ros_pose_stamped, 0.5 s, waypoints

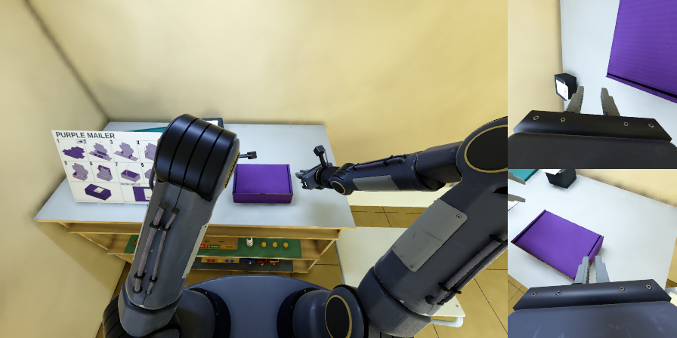R 514 -178 150, 63 34 -70, 53 -85 6, 11. L 599 92 155, 70 1 -71, -71 0 -70, 32. Base. Head 0 50. Camera 50 -1 741, 64 0 -77, 0 -100 0
right_pose: {position: {x: 0.5139, y: -0.1779, z: 0.1495}, orientation: {x: -0.883, y: -0.262, z: -0.380, w: 0.081}}
right_gripper: {position: 0.0110}
left_pose: {position: {x: 0.5989, y: 0.0916, z: 0.1548}, orientation: {x: -0.656, y: 0.652, z: -0.265, w: 0.272}}
left_gripper: {position: 0.0320}
base: {forward: 0.0000, left: 0.0000, turn_left: 0.000}
head: {pan: -0.001, tilt: 0.879}

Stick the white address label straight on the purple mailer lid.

right_pose: {position: {x: 0.5518, y: -0.1630, z: 0.1581}, orientation: {x: -0.832, y: -0.494, z: -0.240, w: 0.082}}
left_pose: {position: {x: 0.7375, y: 0.1949, z: 0.1214}, orientation: {x: -0.588, y: 0.568, z: -0.398, w: 0.416}}
head: {pan: 0.000, tilt: 0.879}
